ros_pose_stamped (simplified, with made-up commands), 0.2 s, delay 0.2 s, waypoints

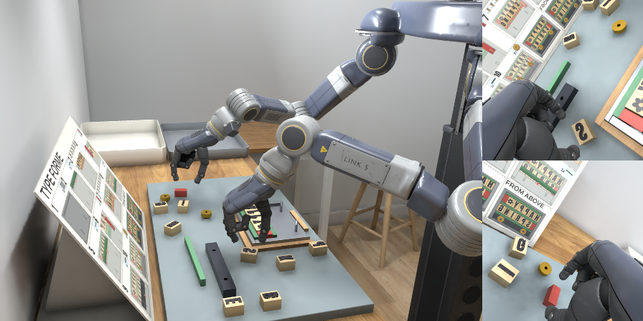R 610 -188 80, 15 -3 -99, 97 -18 15, 24, tips 15 19 125, 15 74 126, 6 43 74, -10 40 66, -22 39 59. L 536 135 79, -12 5 -99, -89 43 13, 24, tips 15 -20 124, 15 -74 125, 6 -44 74, -10 -40 66, -21 -39 59. Base. Camera 756 858 518, -25 -90 -35, -97 26 3
right_pose: {position: {x: 0.6100, y: -0.1878, z: 0.0804}, orientation: {x: 0.766, y: 0.638, z: 0.047, w: 0.058}}
right_gripper: {position: 0.0242}
right_thumb: {thumb_x: 0.0152, thumb_y: 0.0195, thumb_z: 0.1245}
right_index: {index_x: 0.0152, index_y: 0.0739, index_z: 0.1258}
right_middle: {middle_x: 0.0064, middle_y: 0.0434, middle_z: 0.0741}
right_ring: {ring_x: -0.0097, ring_y: 0.0399, ring_z: 0.0657}
right_little: {little_x: -0.0215, little_y: 0.0392, little_z: 0.0591}
left_pose: {position: {x: 0.5359, y: 0.1354, z: 0.0795}, orientation: {x: 0.533, y: -0.844, z: -0.055, w: 0.036}}
left_gripper: {position: 0.0242}
left_thumb: {thumb_x: 0.0147, thumb_y: -0.0198, thumb_z: 0.1244}
left_index: {index_x: 0.0152, index_y: -0.0743, index_z: 0.1252}
left_middle: {middle_x: 0.0061, middle_y: -0.0438, middle_z: 0.0740}
left_ring: {ring_x: -0.0102, ring_y: -0.0404, ring_z: 0.0659}
left_little: {little_x: -0.0213, little_y: -0.0394, little_z: 0.0590}
base: {forward: 0.0000, left: 0.0000, turn_left: 0.000}

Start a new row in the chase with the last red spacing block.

right_pose: {position: {x: 0.6238, y: -0.2060, z: 0.0744}, orientation: {x: 0.772, y: 0.632, z: 0.046, w: 0.053}}
right_gripper: {position: 0.0241}
right_thumb: {thumb_x: 0.0153, thumb_y: 0.0193, thumb_z: 0.1244}
right_index: {index_x: 0.0149, index_y: 0.0744, index_z: 0.1257}
right_middle: {middle_x: 0.0063, middle_y: 0.0435, middle_z: 0.0741}
right_ring: {ring_x: -0.0099, ring_y: 0.0416, ring_z: 0.0646}
right_little: {little_x: -0.0213, little_y: 0.0392, little_z: 0.0591}
left_pose: {position: {x: 0.5356, y: 0.1364, z: 0.0791}, orientation: {x: 0.536, y: -0.842, z: -0.055, w: 0.033}}
left_thumb: {thumb_x: 0.0148, thumb_y: -0.0202, thumb_z: 0.1245}
left_index: {index_x: 0.0151, index_y: -0.0741, index_z: 0.1252}
left_middle: {middle_x: 0.0065, middle_y: -0.0434, middle_z: 0.0745}
left_little: {little_x: -0.0217, little_y: -0.0395, little_z: 0.0584}
base: {forward: 0.0005, left: 0.0004, turn_left: -0.001}
